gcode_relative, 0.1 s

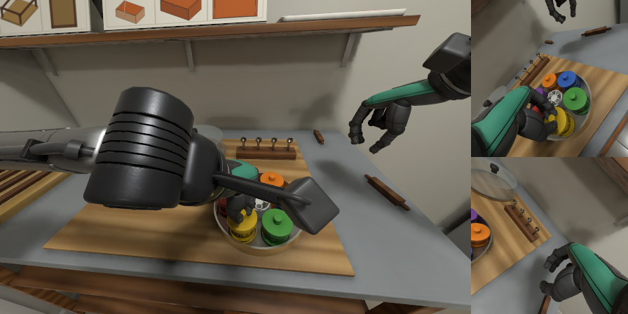R 573 -239 146, 1 0 -100, 94 34 1, 23, tips 15 27 124, 23 66 125, 6 66 125, -10 40 66, -22 39 60. L 427 24 81, 1 -2 -100, -94 34 -2, 7, tips 15 -34 124, 24 -55 126, 6 -56 125, -10 -42 56, -22 -42 51. Base. Camera 250 10 329, 81 10 -58, 10 -99 -4

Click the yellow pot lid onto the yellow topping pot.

T1 G91 G1 X-2.1 Y5.7 Z-6.2 A-0.5 B0.0 C1.5 S23.4
T2 G91 G1 X0.6 Y-0.1 Z-4.3 A0.0 B0.0 C0.0 S0.0
T2 M100 (thumb) -0.5 7.7 1.9
T2 M100 (index) 1.0 -3.7 0.9
T2 M100 (middle) 0.3 -2.7 0.0
